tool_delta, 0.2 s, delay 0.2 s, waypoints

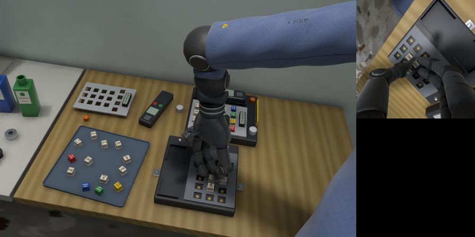R 133 738 541, 11 96 -25, -52 27 81, 17, tips 0 -20 177, 15 19 178, -15 19 178. Base. Camera 806, 4 71 70, 100 -6 0

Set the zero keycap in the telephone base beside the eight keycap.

R517508488498497489499t500500500i500500500m500500500 B500500500
